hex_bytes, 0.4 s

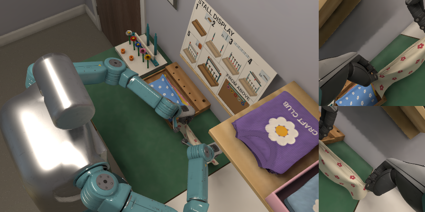R 244 1279 506, 1 100 0, 85 -1 52, 0, tips 14 34 123, 21 45 124, 5 44 124. L 139 1280 674, 0 100 0, -85 0 -53, 0, tips 17 -42 123, 22 -55 126, 4 -51 124. Base. Camera 1399, 1 86 51, 100 -2 0

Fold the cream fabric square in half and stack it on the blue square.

8156EA762800800800FFF8008008008008008008008008007ED903765800800800FFF800800800800800800800800800800800800
